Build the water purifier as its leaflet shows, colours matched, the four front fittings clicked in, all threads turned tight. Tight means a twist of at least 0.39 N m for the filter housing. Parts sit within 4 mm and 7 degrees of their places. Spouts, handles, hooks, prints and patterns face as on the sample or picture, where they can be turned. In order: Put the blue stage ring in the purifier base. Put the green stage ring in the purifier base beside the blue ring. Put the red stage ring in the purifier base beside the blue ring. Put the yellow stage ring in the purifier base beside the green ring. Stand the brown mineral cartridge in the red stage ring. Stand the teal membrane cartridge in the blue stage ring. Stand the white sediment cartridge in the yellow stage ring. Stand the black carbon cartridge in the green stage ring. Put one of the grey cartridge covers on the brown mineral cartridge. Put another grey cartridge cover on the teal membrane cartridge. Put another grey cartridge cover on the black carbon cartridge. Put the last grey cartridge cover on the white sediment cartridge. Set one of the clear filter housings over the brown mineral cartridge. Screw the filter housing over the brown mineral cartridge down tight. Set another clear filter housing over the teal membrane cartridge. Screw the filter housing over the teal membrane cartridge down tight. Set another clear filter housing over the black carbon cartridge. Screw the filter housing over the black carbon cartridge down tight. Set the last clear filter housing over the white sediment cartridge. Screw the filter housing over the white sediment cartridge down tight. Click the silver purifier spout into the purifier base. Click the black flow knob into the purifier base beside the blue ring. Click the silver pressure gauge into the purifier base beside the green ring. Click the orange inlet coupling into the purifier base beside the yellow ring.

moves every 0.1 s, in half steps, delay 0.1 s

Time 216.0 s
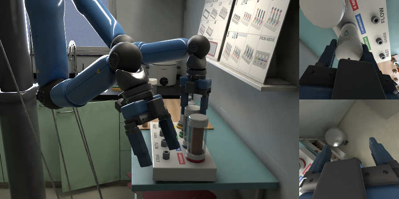C516 R507575385537588470437500422094e428557447 L538581470500600500417500556060e473529517

hold
hold
hold
L500500500500494500500
hold
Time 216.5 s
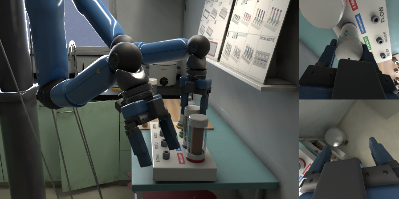C516 R507575385537588470437500422094e428557447 L538581470500600500418500557060e473529517

L500500500500500500500
L500500500500506500500
L500500500500508500500
hold
hold
L500500500500500500500
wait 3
L500500500500500500510
L500500500500500500507
hold
hold
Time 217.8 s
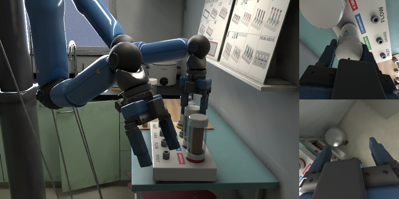C516 R507575385537588470437500422094e428557447 L538581470500600500418500557059e473529517

hold
hold
L500498500500498500500
L500498500500488500500
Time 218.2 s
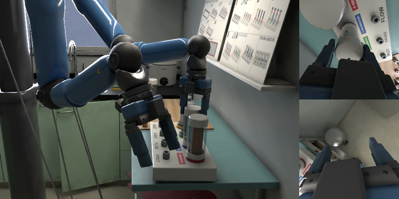C516 R507575385537588470437500422094e428557447 L538581470500600500418500557067e473529517

L500498500500470500500
L500498500500444500500
L500498500500428500500
L498498500500422500500
